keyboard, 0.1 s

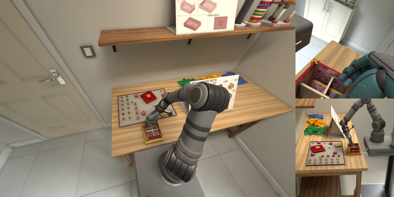R 27 621 310, 0 92 -38, -98 -7 -16, 25, tips 12 21 104, 17 60 105, 3 57 105. Base. Camera 715, 0 75 67, 100 0 0

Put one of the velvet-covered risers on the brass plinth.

> x2
